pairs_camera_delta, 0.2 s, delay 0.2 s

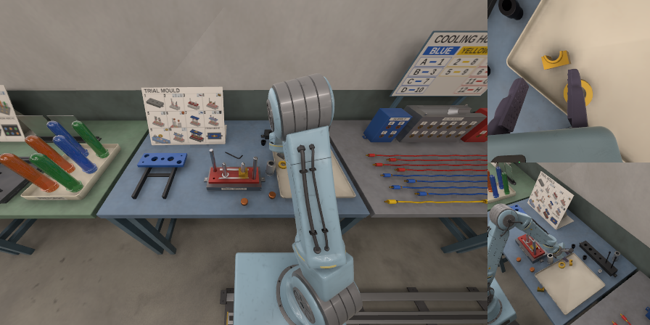R 215 -45 787, 39 18 90, 74 52 -43, 52. Base. Head 0 47. Camera 616, 0 -68 -73

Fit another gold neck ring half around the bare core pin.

position x=+6 y=+9 z=+14 rotation rx=+0.1 ry=-0.3 rz=-3.5 | head pan=-0.1 tilt=+0.0
